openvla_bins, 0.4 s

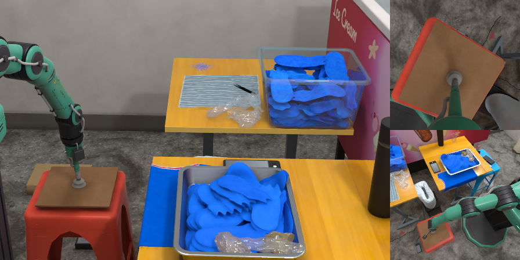R -370 175 1998, 1 82 58, 84 -32 43, 0. Camera 1509, 1 -89 -45

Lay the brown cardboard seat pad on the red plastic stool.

128 135 131 128 128 128 0
